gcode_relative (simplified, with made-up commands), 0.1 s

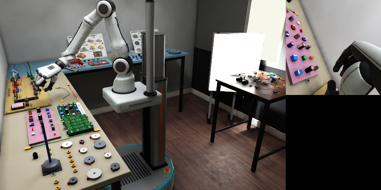R 569 -137 973, 48 -8 -87, 72 61 34, 14, tips 24 42 155, 24 92 157, 9 62 105, -14 57 93, -30 56 85. Base. Camera 604 1379 1516, -41 -82 -39, -89 45 -2

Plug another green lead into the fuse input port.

G91 G1 X-3.8 Y-2.2 Z-0.8 A0.1 B0.2 C-0.2 S13.4
